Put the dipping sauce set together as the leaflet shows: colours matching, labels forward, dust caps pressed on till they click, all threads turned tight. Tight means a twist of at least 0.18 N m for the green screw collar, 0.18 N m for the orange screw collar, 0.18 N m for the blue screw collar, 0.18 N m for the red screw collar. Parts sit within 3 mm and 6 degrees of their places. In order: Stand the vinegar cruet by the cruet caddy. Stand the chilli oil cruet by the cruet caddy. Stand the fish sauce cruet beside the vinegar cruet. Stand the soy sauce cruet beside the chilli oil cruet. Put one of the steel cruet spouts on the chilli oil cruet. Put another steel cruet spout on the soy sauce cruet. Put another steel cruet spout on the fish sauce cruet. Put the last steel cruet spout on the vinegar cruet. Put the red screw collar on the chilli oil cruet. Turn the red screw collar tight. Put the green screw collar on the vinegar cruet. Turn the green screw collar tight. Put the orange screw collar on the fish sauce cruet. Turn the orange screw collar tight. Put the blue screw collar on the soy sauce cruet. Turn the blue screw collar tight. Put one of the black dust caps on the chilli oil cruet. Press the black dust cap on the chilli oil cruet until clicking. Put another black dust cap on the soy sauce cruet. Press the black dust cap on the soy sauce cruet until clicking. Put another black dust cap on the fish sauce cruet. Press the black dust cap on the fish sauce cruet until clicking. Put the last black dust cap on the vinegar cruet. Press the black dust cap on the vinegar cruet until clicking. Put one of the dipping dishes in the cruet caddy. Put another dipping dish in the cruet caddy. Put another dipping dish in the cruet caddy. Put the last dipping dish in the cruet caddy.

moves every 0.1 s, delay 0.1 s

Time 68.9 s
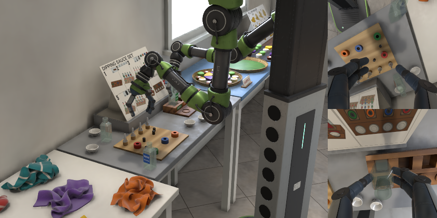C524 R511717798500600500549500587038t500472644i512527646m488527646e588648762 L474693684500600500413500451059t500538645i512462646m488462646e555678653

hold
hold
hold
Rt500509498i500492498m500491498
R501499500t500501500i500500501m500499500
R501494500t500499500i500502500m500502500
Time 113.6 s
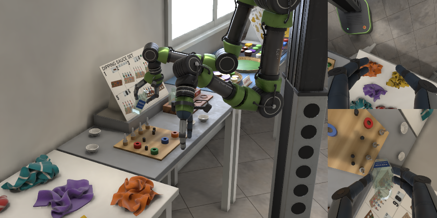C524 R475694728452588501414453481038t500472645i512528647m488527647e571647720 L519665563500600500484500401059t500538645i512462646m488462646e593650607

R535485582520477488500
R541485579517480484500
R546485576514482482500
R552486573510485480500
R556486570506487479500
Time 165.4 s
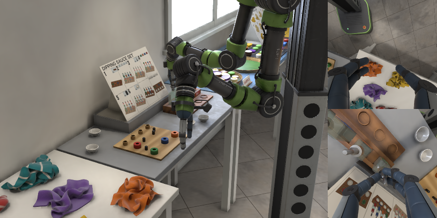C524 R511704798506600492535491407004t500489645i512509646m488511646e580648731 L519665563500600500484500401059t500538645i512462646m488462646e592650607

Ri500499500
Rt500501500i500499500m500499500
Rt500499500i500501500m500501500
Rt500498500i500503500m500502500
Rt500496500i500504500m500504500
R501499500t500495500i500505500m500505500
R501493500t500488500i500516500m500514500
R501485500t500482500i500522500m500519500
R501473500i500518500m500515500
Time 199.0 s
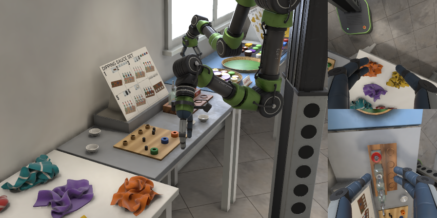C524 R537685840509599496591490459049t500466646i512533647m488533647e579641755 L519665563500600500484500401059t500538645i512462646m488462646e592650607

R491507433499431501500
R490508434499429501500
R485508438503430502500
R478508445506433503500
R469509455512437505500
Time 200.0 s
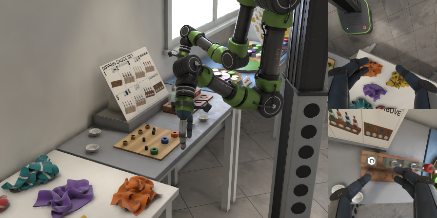C524 R517692796481593531508470595049t500466646i512533647m488533647e584649729 L519665563500600500484500401059t500538645i512462646m488462646e592650607

R468508447522433495500
R472509443520433493500
R477510439517433490500
R482512435515433488500
R487514431514433485500
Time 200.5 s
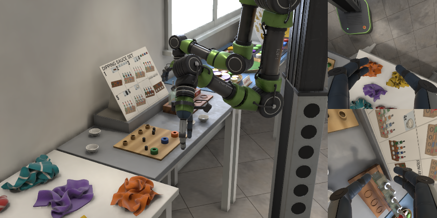C524 R505696776459586529435450557049t500466646i512533647m488533647e588649723 L519665563500600500484500401059t500538645i512462646m488462646e592650607

R492516427512433483500
R498517425510433481500
R503518423508433479500
R509518425507435477500
R513518429506438477500
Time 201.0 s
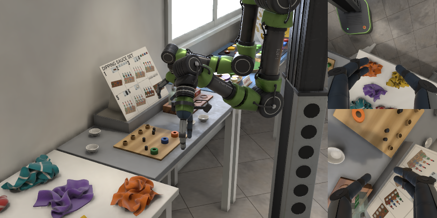C524 R502702745464593506411467468049t500466646i512533647m488533647e591650719 L519665563500600500484500401059t500538645i512462646m488462646e592650607

R515517436504443478500
R514516442503446480500
R504517445503443486500
R493519445503437491500
R482521444502433496500
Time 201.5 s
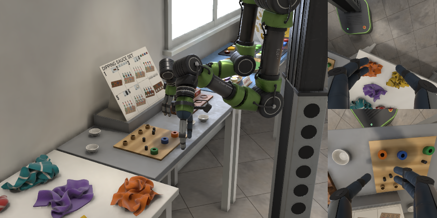C524 R507711716496600495469494405049t500466646i512533647m488533647e589650718 L519665563500600500484500401059t500538645i512462646m488462646e592650607

R476521444501430498500
R473521444500430500500
R473521445499430501500
R473521445499431501500
R474520447499433501500
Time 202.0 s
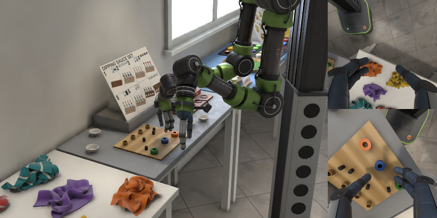C524 R499719695504600497554496416049t500466646i512533647m488533647e586649715 L519665563500600500484500401059t500538645i512462646m488462646e592650607

R476518452499440502500
R479514460498449502500
R485510471498463502500
R490506481498475501500
R495503490499486501500
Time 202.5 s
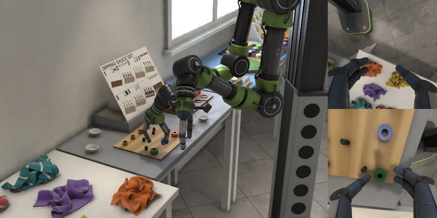C524 R490726676504600501598496483049t500466646i512533647m488533647e580648711 L518665563500600500484500401059t500538645i512462646m488462646e592650607

R498501496499494501500
R500500499
hold
hold
hold
hold
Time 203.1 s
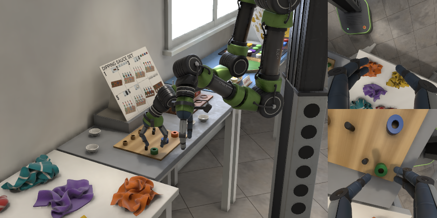C524 R489727673504600500600497495049t500466646i512533647m488533647e579648711 L519665563500600500484500401059t500538645i512462646m488462646e593650607

R501500501
R501500502
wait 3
R499503501
R498507501
R498514501
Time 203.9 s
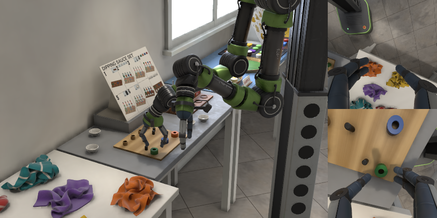C524 R489728674504600500600496495049t500466646i512533647m488533647e579648711 L519665563500600500484500401059t500538645i512462646m488462646e592650607

R499519501
R501520501
R501517501499500500500
R501510501
hold
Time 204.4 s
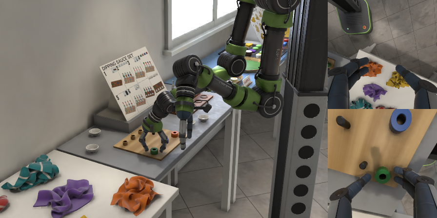C524 R488735674504600500600496494049t500466646i512533647m488533647e576648710 L518665563500600500484500401059t500538645i512462646m488462646e592650607

hold
hold
Rt500504500i500496500m500495500
Rt500505500i500495500
Rt500505500i500495500m500494500
Rt500505500i500495500m500494500
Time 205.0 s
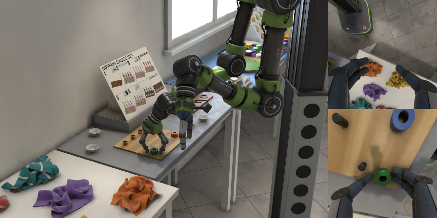C524 R488736674504600500600496495041t500470646i512529647m488528647e575647710 L519665563500600500484500401059t500538645i512462646m488462646e593650607

Rt500505500i500495500m500494500
R501499500t500505500i500495500m500494500
R501495500t500505500i500495500m500494500
R501489500t500503500i500495500m500498500
R501479500t500500499i500495500
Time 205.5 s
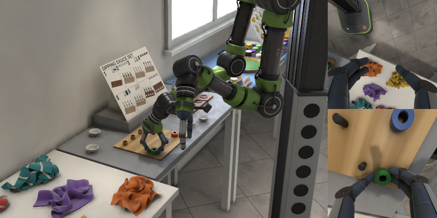C524 R488735674504600500600496495030t500475646i512523647m488523647e576647710 L519665563500600500484500401059t500538645i512462646m488462646e593650607

R501471501i500495500m500499499
R501471500t500504499i500499500m500496499
R501477501t500509498i500497499m500494498
Rt500511497i500496498m500493498
Rt500509498i500495498
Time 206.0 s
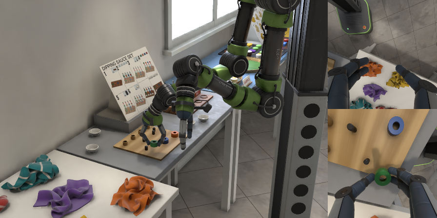C524 R488726674504600500600496495028t500476645i512521647m488522647e579648711 L519665563500600500484500401059t500538645i512462646m488462646e593650607

R500498500i500494498m500492498
hold
Rt500509498
Rm500491498
Rt500509497 B500500497
Ri500493498 B500500487
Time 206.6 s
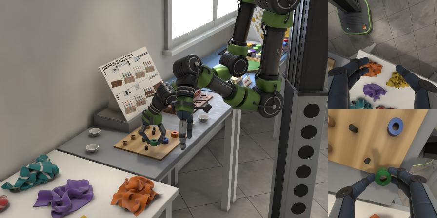C524 R488725674504600500600496495027t500477645i512521647m488522647e579648711 L518665563500600500484500401059t500538645i512462646m488462646e592650607

R501499501m500491497 B500500472
Rt500509497m500490497 B501500457
B501499444
Rt500510497 B501499434
B500499428
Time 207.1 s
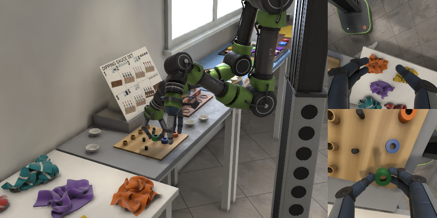C524 R490725688504600499598496483027t500477645i512520647m488522647e584648715 L507665574500600500473500404059t500538645i512462646m488462646e586650610

Ri500492497 B501500425
R502499500 B501500424
Rt500511497m500490497 B501500427
B500500434
B500500444
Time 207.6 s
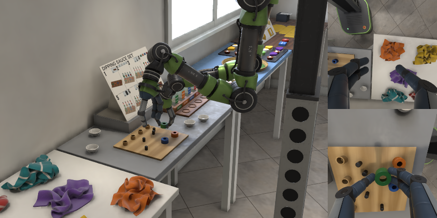C524 R502725723503600498590496456027t500477645i512520646m488522647e601648722 L486665609500600500447500415059t500538645i512462646m488462646e570650622

B501500456
B501499470
B500499486
hold
hold
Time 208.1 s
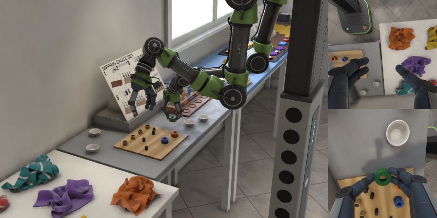C524 R509725736503600498584496445027t500477645i512520646m488522647e607648723 L480665625500600500437500422059t500538645i512462646m488462646e567650627

hold
hold
hold
hold
R501496505
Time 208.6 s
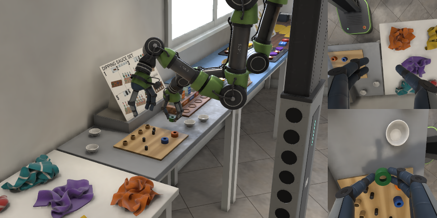C524 R509725736503600498584496446027t500477645i512520646m488522647e606648723 L480665625500600500437500422059t500538645i512462646m488462646e567650626

R502492512500501500500
R503484524500502500500
R503477537500503500500
R503468551500504500500
R504461562500505500500
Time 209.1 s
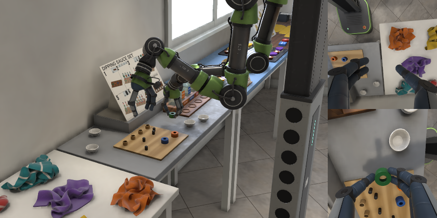C524 R509719744503600498583496444027t500477645i512520646m488522647e607648725 L480665624500600500437500422059t500538645i512462646m488462646e567650626

R504457569500506500500
R505455572501506500500
R505455572501506500500
R505455571501505500500
R504457568500505500500
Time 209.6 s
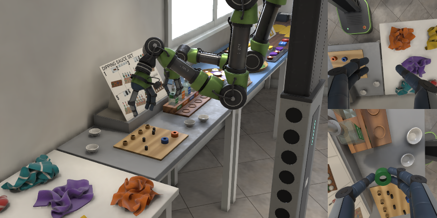C524 R510704770503600497578496438027t500477645i512520646m488522647e603647730 L480665625500600500437500422059t500538645i512462646m488462646e567650626

R504461563500505500500
R504470553501504500500
R504482541501504500500
R503496525
R502505513
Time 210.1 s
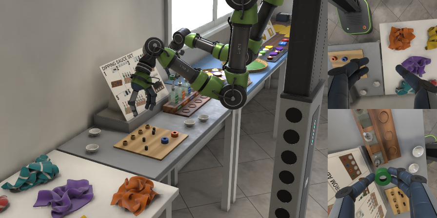C524 R511689796502600497574497432027t500477645i512520646m488522647e595644740 L480665625500600500437500422059t500538645i512462646m488462646e567650626

R501508504
hold
hold
hold
R501499500
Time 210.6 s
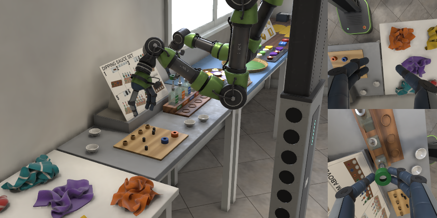C524 R511692798502600498573497432027t500477645i512520646m488522647e595643741 L480665625500600500437500422059t500538645i512462646m488462646e567650626

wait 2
R502499500
R502499501
R502503501
R502507500
R502516500
R502523499
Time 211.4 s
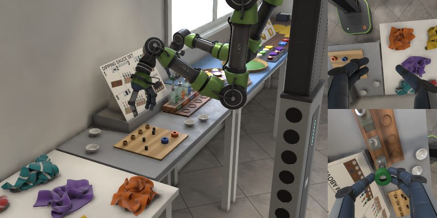C524 R511694798502600498573497432027t500477645i512520646m488522647e595644741 L480665625500600500437500422059t500538645i512462646m488462646e567650626

R501528499
R501527499
R501522499
R501517500
R501512500
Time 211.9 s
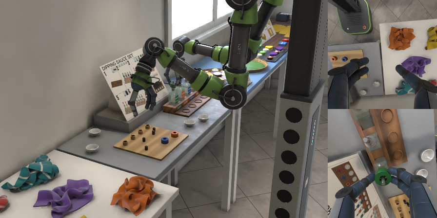C524 R511703798502600498573496432027t500477645i512520646m488522647e595644740 L480665625500600500437500422059t500538645i512462646m488462646e567650626

R501509500
hold
hold
hold
R501500499500521500500
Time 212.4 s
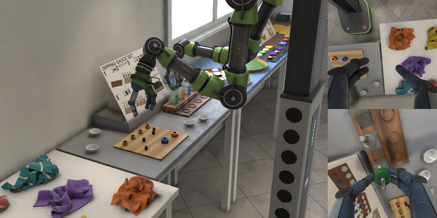C524 R511706798502600498573497432027t500477645i512520646m488522647e595644741 L480665625500600500437500422059t500538645i512462646m488462646e567650626

R502500499500543500500
R502500499500562500500
R502500499501569500500
R501500499501572499500
R501500499501573499500
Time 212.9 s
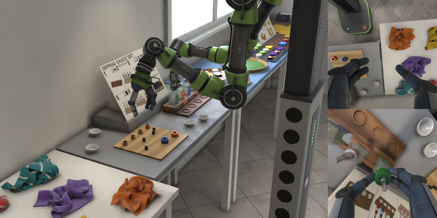C524 R511706798500600496515496401027t500477645i512520646m488522647e591642741 L480665625500600500437500422059t500538645i512462646m488462646e567650626

R501500499501573499500
R501500499501573499500
R501500498500572499500
R501500498500572499500
R501500498499572499500
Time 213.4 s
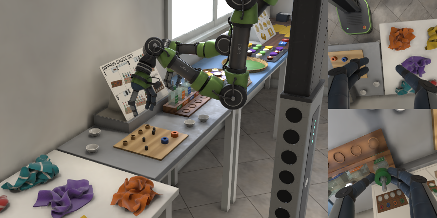C524 R511707797496600498423496436027t500477645i512520646m488522647e576633747 L480665625500600500437500422059t500538645i512462646m488462646e567650626

R501500499499572499500
R501500499499573499500
R501500499499573499500
R501500499498573499500
R501500499498572500500
